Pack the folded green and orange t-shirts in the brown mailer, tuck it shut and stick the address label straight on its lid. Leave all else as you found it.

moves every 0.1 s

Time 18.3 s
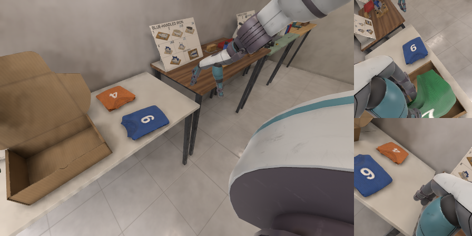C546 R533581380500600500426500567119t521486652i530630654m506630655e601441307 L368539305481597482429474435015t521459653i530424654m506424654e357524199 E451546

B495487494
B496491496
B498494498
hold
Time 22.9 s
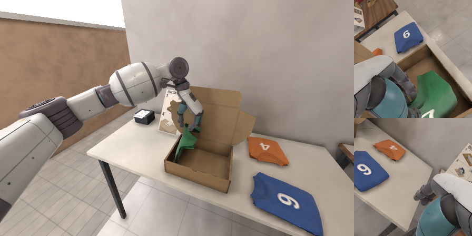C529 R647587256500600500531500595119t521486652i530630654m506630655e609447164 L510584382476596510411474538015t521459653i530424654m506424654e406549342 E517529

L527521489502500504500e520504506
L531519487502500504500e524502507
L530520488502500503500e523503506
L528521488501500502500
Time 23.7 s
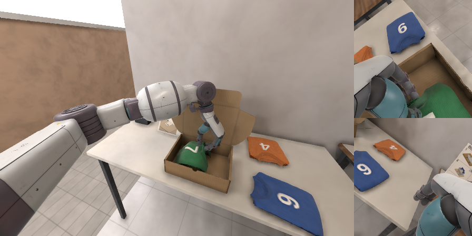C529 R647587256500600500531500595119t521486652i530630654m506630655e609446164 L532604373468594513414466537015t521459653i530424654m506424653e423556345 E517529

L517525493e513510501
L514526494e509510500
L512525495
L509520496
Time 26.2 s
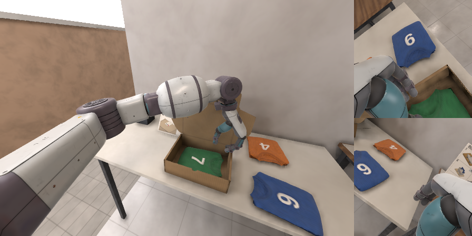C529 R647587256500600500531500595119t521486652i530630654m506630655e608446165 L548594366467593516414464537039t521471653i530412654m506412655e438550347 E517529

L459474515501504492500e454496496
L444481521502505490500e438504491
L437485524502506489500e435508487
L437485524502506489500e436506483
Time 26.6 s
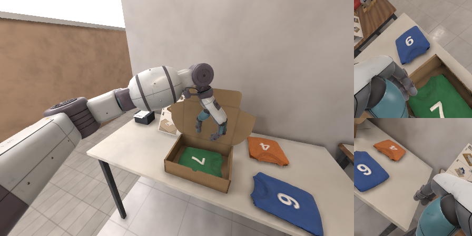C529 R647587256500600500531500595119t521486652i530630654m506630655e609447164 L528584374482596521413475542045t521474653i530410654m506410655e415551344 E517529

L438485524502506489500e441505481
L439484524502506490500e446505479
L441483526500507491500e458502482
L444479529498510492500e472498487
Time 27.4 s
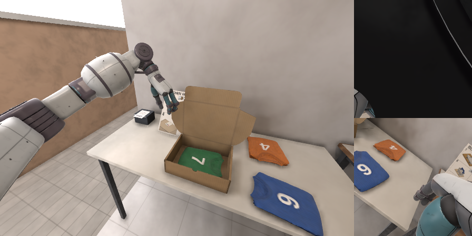C529 R647587256500600500531500595119t521486652i530630654m506630655e609447164 L486566398512598515428498569045t521474653i530410654m506410655e395548338 E517529

L472482548508527506500e541462516
L473488547515527507500e529453509
L477492540517522507500e519460505
Re500500499 L483494529514516506500
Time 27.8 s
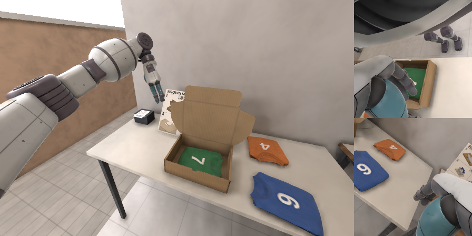C529 R647587256500600500531500595119t521486652i530630654m506630655e608446165 L472559421515596525463482591045t521474653i530410654m506410655e407531342 E517529

L492498516509508504500
hold
L501501501
hold
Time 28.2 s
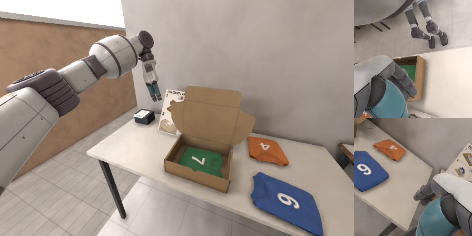C529 R647587256500600500531500595119t521486652i530630654m506630655e609446164 L470559425514594531471474592045t521474653i530410654m506410655e409529342 E517529

hold
L500500500
hold
R501500501
R503500502501500499500
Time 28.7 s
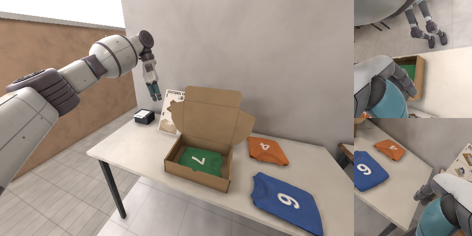C529 R647587256500600500531500595119t521486652i530630654m506630655e609446164 L470559425513594531470473592045t521474653i530410654m506410655e409529343 E517529

R505500503501501499500
R506501504502501499500
R508501505503502498500
R510501506503502498500
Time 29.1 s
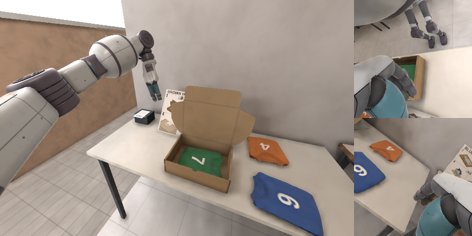C529 R649587258502600502532497595119t521486652i530630654m506630655e612450161 L470559425513594531470473592045t521474653i530410654m506410655e409529342 E517529

R511501508503502498500
R512501509503502497500
R513502510503503497500e516521484
R514502510503503497500
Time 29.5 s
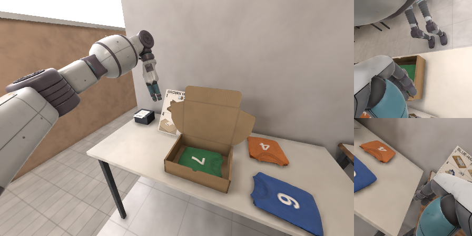C529 R655588262506600507536492593119t521486652i530630654m506630655e617456156 L470559425513594531470474592045t521474653i530410654m506410655e409529342 E517529

R514503510503504497500
R514503512503504497500e521531481
R514504513503504497500e523535481
R514505513503504498500e523536484
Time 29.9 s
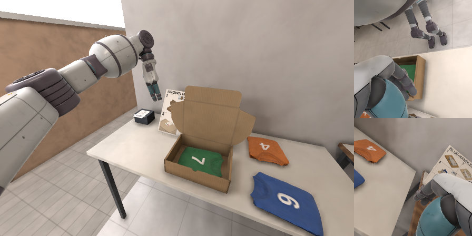C529 R661589266509599510540487591119t521486652i530630654m506630655e626468150 L470558425513594531470474592045t521474653i530410654m506410655e409529342 E517529

R513506514502504498500e523538486
R510507515501503498500e523540489
R508507516500503499500e523542491
R507507516500503500500e522544494
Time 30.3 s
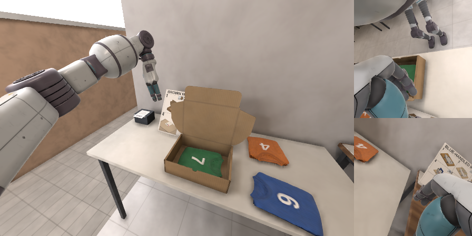C529 R667592273512599511545485588119t521486652i530630654m506630655e635484145 L470559425513594531470474592045t521474653i530410654m506410655e409529343 E517529

R504509517499502501500e522544497
R500509519498501501500e522545501
R497508521497500501500e521544505
R493508522497498501500e520544509
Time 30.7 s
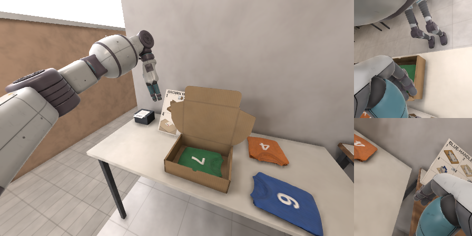C529 R667596280510599509547487587119t521486652i530630654m506630655e644503146 L470559425513594531470473592045t521474653i530410654m506410655e409529343 E517529

R490507524497496502500e519544513
R486506526497494502500e518543517
R484504527497493501500e517541520
R482502527497492501500e515541523
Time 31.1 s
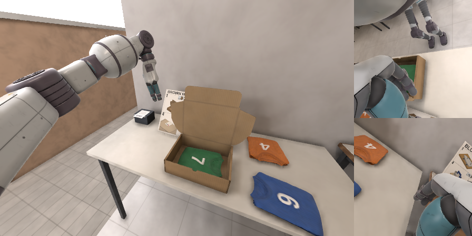C529 R662599292507600504540494591119t521486652i530630654m506630655e652522153 L470559425513594531470473592045t521474653i530410654m506410655e409529343 E517529

R479501527497491501500
R477501527497491502500
R476498526497490502500
R475496525497490501500
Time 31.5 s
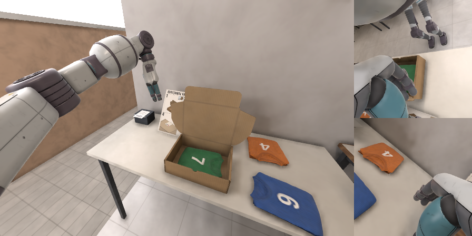C529 R653599302504600501529498596119t521486652i530630654m506630655e658537164 L470559425513594532470473592045t521474653i530410654m506410655e409529343 E517529

R475494525497489501500
R474493523497489501500
R474493521497489501500
R474491520498488501500e502521532
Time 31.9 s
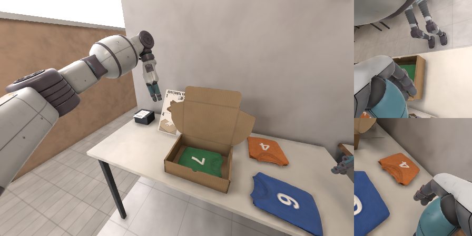C529 R641597313502600496511504599119t521486652i530630654m506630655e660551178 L470559425513594531470473592045t521474653i530410654m506410655e409529343 E517529

R474491519498488501500e502516530
R475490517498489501500e501515529
R477490515498489501500e499518529
R479490513499490501500
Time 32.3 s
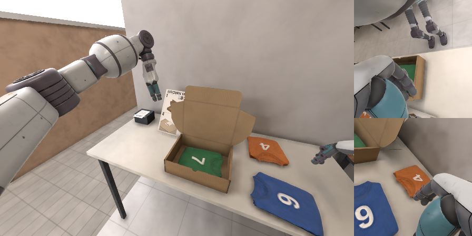C529 R631592320502600494496506600119t521486652i530630654m506630655e661558190 L470559425513594531470473592045t521474653i530410654m506410655e409529342 E517529

R479491511499491501500
R481491509499491500500
R483491509499492500500
R486493507499493500500
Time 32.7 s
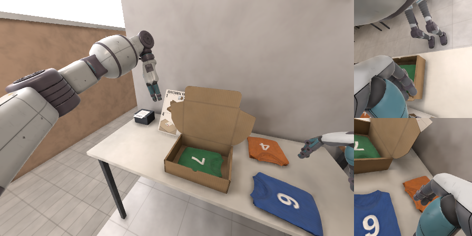C529 R622588326502600492480508598119t521486652i530630654m506630655e660562200 L470559425513594531470473592045t521474653i530410654m506410655e409529343 E517529

R488494506499494500500
R490494505500495500500
R493496503500496500500
R495497502
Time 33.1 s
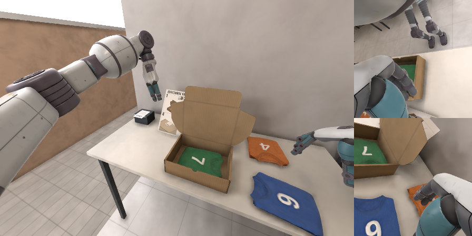C529 R618586328503600492473508596119t521486652i530630654m506630655e659564205 L470559425513594531470473592045t521474653i530410654m506410655e409529342 E517529

hold
hold
hold
R497508508499495496500t500502501i500498501m500497500
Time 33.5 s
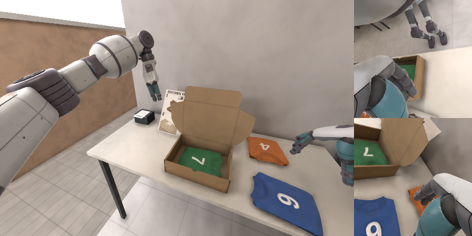C529 R617586328503600492472508596119t521486652i530630654m506630655e659564206 L470559425513594531470473592045t521474653i530410654m506410655e409529343 E517529

R494517518498489492500t500506501i500494501m500494500
R493522525495481488500t500509501i500491501m500491500
R495522528493474487500t500510501i500490500m500490500
R496517526491469487500t500510500i500490500m500489500
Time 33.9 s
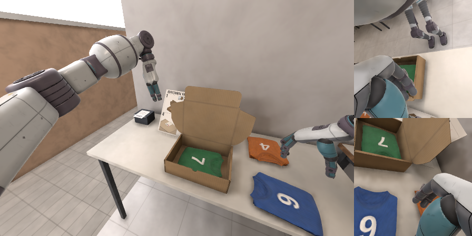C529 R616594337520597489450520584105t522496653i530620655m506621654e656569222 L470559425513594531470473592045t521474653i530410654m506410655e409529342 E517529

R498513522489467488500t500511500i500490500m500489500
R498510519489467489500t500511500i500490500m500489500
R498511519489467490500t500511500i500490500m500489500
R499511519488467490500t500511500i500489500m500489500
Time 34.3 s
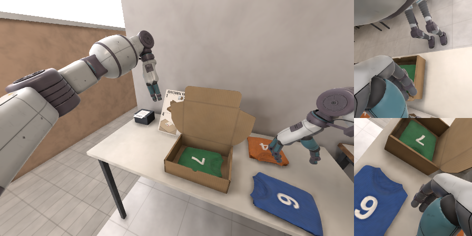C529 R616599346541591489421541546078t522509653i530607655m506607654e649570242 L470559425513594532470473592045t521474653i530410654m506410655e409529343 E517529

R499511519488467489500t500510500i500489500m500489500
R499511518489466490500t500510500i500489500m500489500e483488536
R499511518490466491500t500509500i500495500m500495500e487479530
R501510517491466493500t500507500i500495500m500495500e489479524
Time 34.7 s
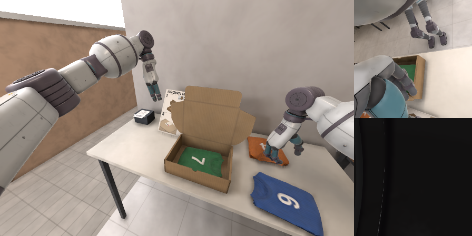C529 R616604354556583499417556495053t522521653i530594655m506595654e642565258 L470559425513594531470474592045t521474653i530410654m506410655e409529342 E517529

R502510516492466496500t500502500i500496500m500496500e491478520
R504511515494466499500t500498500i500499500m500499500e494484513
R505511516495466502500t500505499i500495499m500498499e494493510
R506511515496466506500t500501500i500499500m500499500e495499507
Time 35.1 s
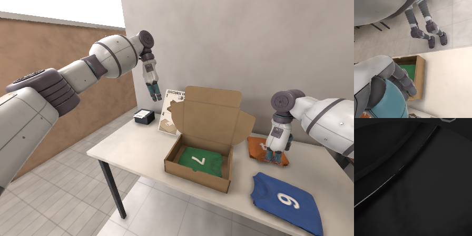C529 R618608362552583520433554450048t522523653i530591655m506592654e639558265 L470559425513594532470473592045t521474653i530410654m506410655e409529343 E517529

R508511515496466509500t500502500i500498500m500499500e496501505
R509511516497466510500t500506499i500496499m500497500e496501505
R508512516497467511500t500501500i500501500m500499500e494501508
R507509513497472509500t500499500
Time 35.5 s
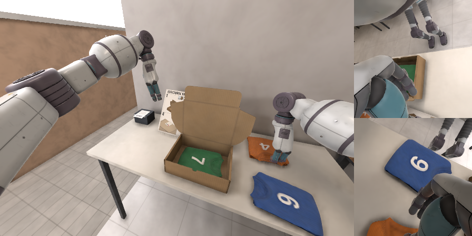C529 R620613369524590535458542420039t522529653i530587654m506589654e636559267 L470559425513594532470473592045t521474653i530410654m506410655e409529343 E517529

R505506509498480507500
R502503505500490503500m500501500
R501501502500497501500
R500500500
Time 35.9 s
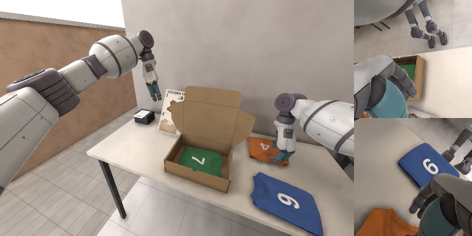C529 R621615372511592537471538412044t521526653i530590655m506590654e635559269 L470559425513594531470473592045t521474653i530410654m506410655e409529342 E517529

hold
R499502500
R497514501500503499500
R495526502500505500500
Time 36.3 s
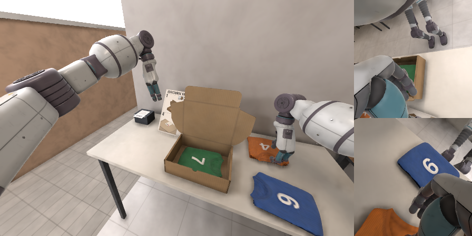C529 R621617372512592536470538413045t521525653i530590655m506590654e635560270 L470559425513594532470473592045t521474653i530410654m506410655e409529343 E517529

R497528503
R500522503
R500516501
R500511500
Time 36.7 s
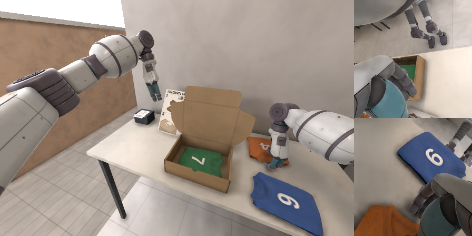C529 R620627373513593536468538413045t521525653i530591655m506590654e633565270 L470559425513594531470473592045t521474653i530410654m506410655e409529342 E517529

R500506500
hold
hold
R501503504502500499500
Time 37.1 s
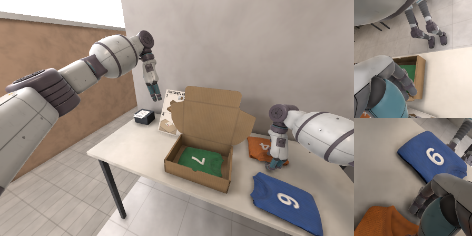C529 R620628373513592536468538413044t521525653i530589654m506590654e633565270 L470559425513594532470473592045t521474653i530410654m506410655e409529343 E517529

R502504507
R503504508503500499500i500502500
R503504508504500499500
R502503504510500497500i500502501e512499486
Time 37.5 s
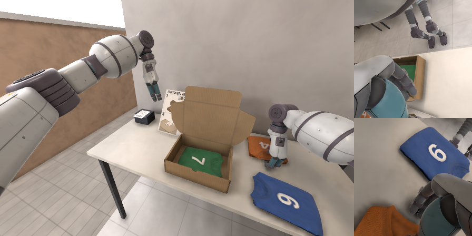C529 R621628376515591539468542415044t521525653i530590654m506590654e632565271 L470559425513594532470473592045t521474653i530410654m506410655e409529343 E517529

R501502500516500495500
R501501498519500494500i500503501
R500502498519500494500
R500503499519500494500i501503501m500501501
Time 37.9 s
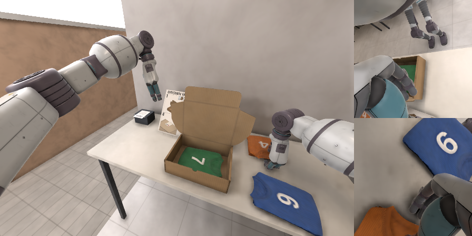C529 R621627376523575561473566429044t521525653i530592655m506588653e641566260 L470559425514594532470473592045t521474653i530410654m506410655e409529343 E517529

R500503499519500494500i500501500
R501501500517500494500i500499500m500504502
R501499501515500495500
R501497501513499496500m500506501
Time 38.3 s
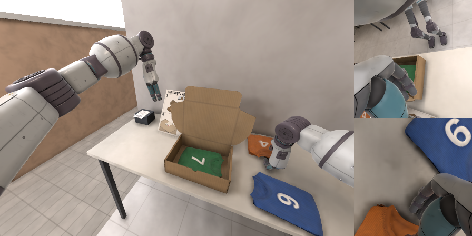C529 R621625376528558576479581446044t521525653i530591655m506588654e646568249 L470559425514594531470473592045t521474653i530410654m506410655e409529343 E517529

R501494502512500496500i500499500m499506501
R501490504509500497500
R502487505505500498500m500501500
R503484506503500498500m500498499
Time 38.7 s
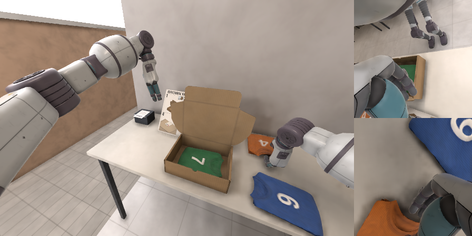C529 R622620378531549582482587454046t521525653i530591655m506593655e648568245 L470559425513594531470473592045t521474653i530410654m506410655e409529343 E517529

R503485507502500499500e501492503
R503486509
R504487510m500499500
R504487511
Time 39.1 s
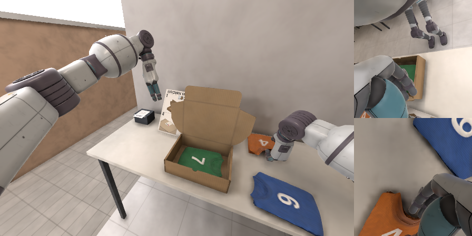C529 R624613381531548582483588455045t521525653i530590655m505591654e648565247 L470558425513594532470473592045t521474653i530410654m506410655e409529342 E517529

R504487511
R504490511
R503493512
R504493513
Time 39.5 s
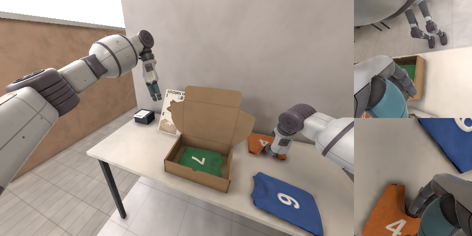C529 R625609387531548582483588455045t521525653i530590655m505591654e646563251 L470558425513594532470473592045t521474653i530410654m506410655e409529343 E517529

R504494512499500500500
R504504511493500502500
R504514509486500505500t500501500i500497500m500498500
R503519508482500506500t500505500i500493500m500495500
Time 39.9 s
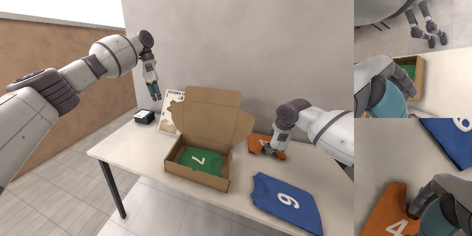C529 R627612390528560575479580444043t521526653i530589655m505590654e642563259 L470558425513594532470473592045t521474653i530410654m506410655e409529343 E517529

R503519508481500506500t500508500i500490500m500492500
R502519509481500506500t500510500i500494499m500490500
R502517508482500506500t500509500i500493499m500495500
R501511505489501504500t500503500i500496500m500495500
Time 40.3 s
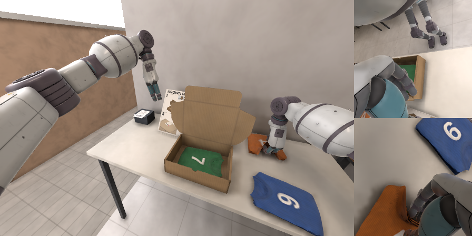C529 R628621393520580556472560425024t522536653i530579654m505581654e631562273 L470558425513594532470473592045t521474653i530410654m506410655e409529342 E517529

Rt500503500m500497500
Rt500503499m500499500
Rt501512497i500495498m501497499
Rt502519494i500489496m501494498
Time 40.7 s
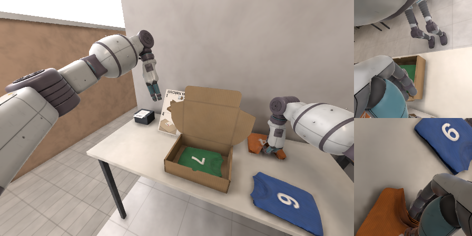C529 R628621393520581555471559425018t522540652i530578654m506579654e629562276 L470558425513594532470473592045t521474653i530410654m506410655e409529343 E517529

Rt502519494i500487495m500493497
Rt502518494i499485495m500491497
R500500500
hold
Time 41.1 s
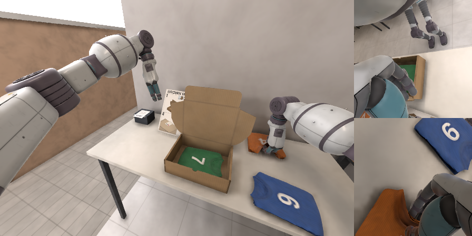C529 R628621393521581556471559425015t522542652i529577654m506577654e629562275 L470558425513594531470473592045t521474653i530410654m506410655e409529343 E517529

hold
R500490501
R501478502499500500500e499486504
R502463504498501500500e496478508
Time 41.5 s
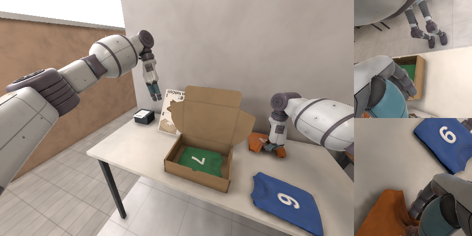C529 R628615393521581555471559424015t522542652i529577654m506577654e629559276 L470558425513594531470473592045t521474653i530410654m506410655e409529342 E517529

R502454506498502501500e493476511
R501449507499505501500e491474514
R501448507499508501500e489473514
R500448505499511500500e488474514
